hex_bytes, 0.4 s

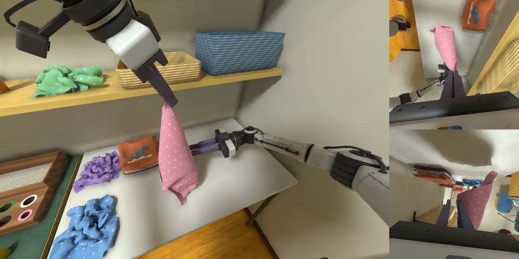R -8 428 370, -97 18 -17, 18 0 -98, 22. L -58 147 288, 29 86 42, -61 -17 77, 3. Base. Head -12 40. Camera 1377, 0 64 77, 100 0 0

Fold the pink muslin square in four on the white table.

7F580783F7F07EF7F8D4C800800800800800800F5C800800800800800
